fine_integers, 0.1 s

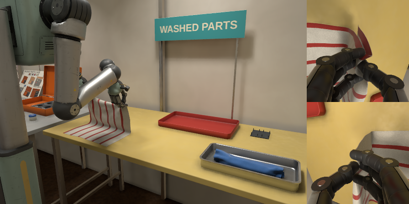R 424 -143 978, 41 -1 -91, -91 0 -41, 0, tips 0 -7 144, 23 -3 143, 0 9 149, -23 -4 143. L 432 142 977, 41 1 -91, 91 -1 41, 0, tips 0 8 145, 23 2 143, 0 -10 149, -23 6 143. Base. Camera -477 -919 1281, 82 52 -24, 53 -85 -2
42381,-14301,97758,-19904,19944,-4300,0,0,-686,14440,2303,-297,14304,0,865,14874,-2303,-403,14304,43172,14229,97700,20013,19810,4367,0,0,756,14516,2303,186,14321,0,-954,14891,-2303,612,14332,0,0,0

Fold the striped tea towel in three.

42385,-14295,97746,-19904,19946,-4300,0,0,702,13704,2303,-326,14288,0,-523,14277,-2303,-515,14240,43208,14212,97681,20015,19813,4364,0,0,-723,13748,2303,230,14336,0,638,14249,-2303,705,14265,2,6,1
